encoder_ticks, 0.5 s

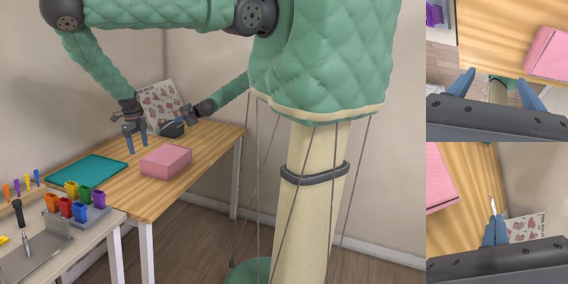R joints 63 12 -113 101 -12 -60 8, 632 248 199, 71 51 -48, 40 28 88, 0. L joints 1 94 -50 125 73 -51 71, 355 537 212, -14 -10 -98, 57 -82 0, 80. Torso joints 945. Base. Camera -906 921 798, 79 -47 -39, -50 -87 3
2760,2184,757,3203,1908,1365,2140,0,2054,3119,1483,3469,2874,1468,2859,80,945,0,0,2048

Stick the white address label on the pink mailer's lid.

2717,2092,751,3226,1970,1240,2106,0,2054,3120,1484,3470,2874,1467,2860,80,944,0,0,2048
